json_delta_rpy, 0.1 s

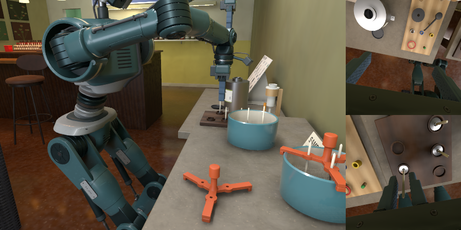R 459 48 940, 0 1 -100, -1 -100 -1, 21. L 456 376 1193, 0 0 -100, 0 -100 0, 110. Base. Camera 513 -830 1148, -25 92 -31, 96 26 -1

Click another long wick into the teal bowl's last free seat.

{"right": {"grip": 0.00}}
